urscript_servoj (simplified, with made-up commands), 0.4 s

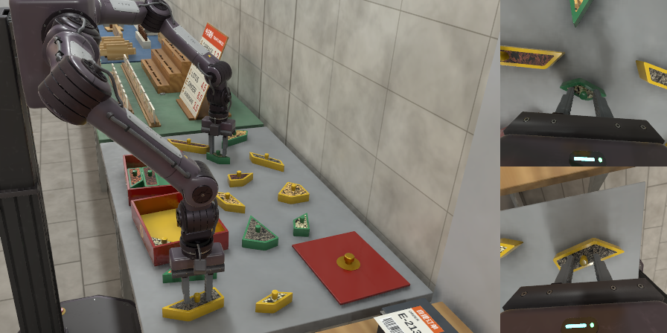R joints 65 94 -110 98 -45 -4 6, 270 -526 40, 0 0 -100, -100 8 0, 36. L joints 84 27 -123 73 -54 5 14, 526 190 41, 0 0 -100, 81 -58 0, 36. Torso joints 830. Base. Camera 62 -1381 795, 31 84 -44, 94 -33 4
right: servoj([1.1424, 1.6468, -1.9237, 1.7021, -0.7885, -0.0655, 0.1021])
right: rq_move(172)
left: servoj([1.4620, 0.4632, -2.1442, 1.2747, -0.9397, 0.0792, 0.2452])
left: rq_move(172)
set_torso([0.830])
set_base([0.000, 0.000, 0.0000])

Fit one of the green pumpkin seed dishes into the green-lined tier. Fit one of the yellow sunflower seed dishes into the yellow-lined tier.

right: servoj([1.1411, 1.6482, -1.9240, 1.7026, -0.7871, -0.0650, 0.1010])
right: rq_move(255)
left: servoj([1.4620, 0.4653, -2.1437, 1.2768, -0.9374, 0.0767, 0.2455])
left: rq_move(255)
set_base([0.000, 0.000, -0.0001])
